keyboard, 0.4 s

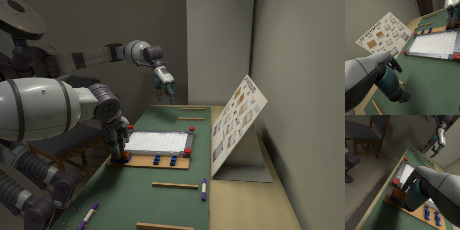R -208 405 747, 1 100 0, 17 0 99, 12, tips 22 36 153, 23 81 154, 9 56 78. L -48 336 1154, -1 100 0, -66 0 75, 49, tips 21 -11 153, 22 -106 155, 9 -54 92. Base. Camera 1242, -1 34 94, 100 4 0

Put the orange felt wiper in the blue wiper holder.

R> thumb -1 -12 3 index -2 12 3
